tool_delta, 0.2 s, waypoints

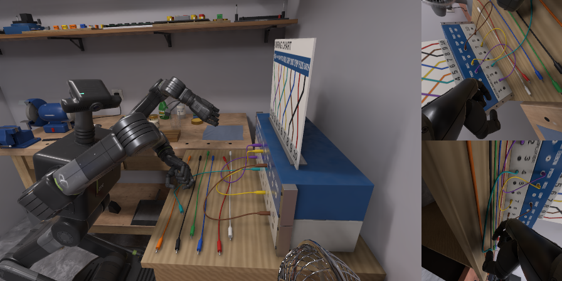R -141 494 669, -8 59 -81, 100 3 -8, 14, tips 18 27 107, 17 67 108, 6 43 73, -10 41 64, -22 40 58. L 6 318 925, 61 56 56, -48 -30 82, 12, tips 17 -28 106, 17 -66 108, 7 -44 74, -10 -40 66, -21 -39 60. Base. Camera 513, -2 41 91, 100 4 0

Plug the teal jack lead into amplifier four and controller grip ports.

R484502494496500497499t500501500i500499500m500500502r500500500l500500500 L500500500500500500501t500501500i500500500m500500500r500500500l500500500 B500500500
